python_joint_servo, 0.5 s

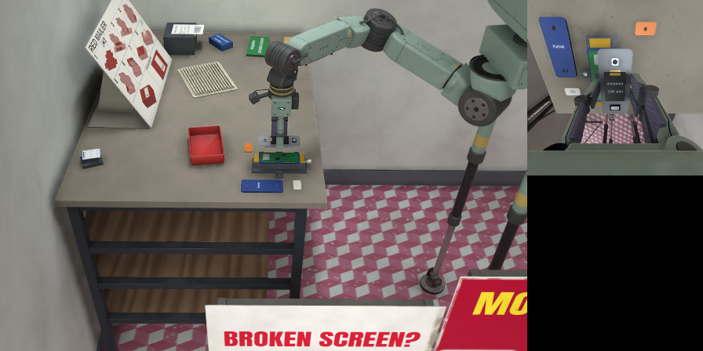R joints 49 107 -87 85 -73 94 46, 784 -42 87, 0 0 -100, -14 -99 0, 48. Torso joints 569. Base. Camera 1027 1230 1034, -12 -76 -64, -99 14 1
arm.servo_j([0.849, 1.875, -1.524, 1.487, -1.270, 1.640, 0.798])
arm.gripper.move(0.048)
torso.move(0.569)
base.move(0.000, 0.000, 0.000)

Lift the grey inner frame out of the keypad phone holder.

arm.servo_j([0.986, 1.817, -1.560, 1.527, -1.325, 1.593, 0.689])
arm.gripper.move(0.040)
